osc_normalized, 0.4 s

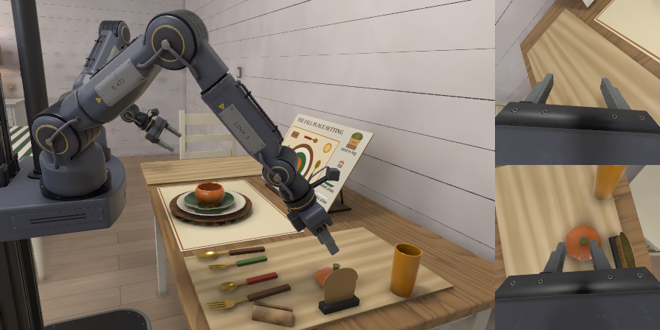R 591 -470 102, 55 -11 -83, -15 -99 3, 40. L 405 436 152, 81 -12 -57, -49 -67 -56, 79. Base. Camera 155 -1030 478, 37 89 -28, 93 -37 4

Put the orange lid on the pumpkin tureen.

[0.033, -0.069, -0.064, 0.031, -0.013, -0.082, 0.27, 0.000, 0.000, 0.000, 0.000, 0.000, 0.000, -0.44, 0.000, 0.000, 0.000]
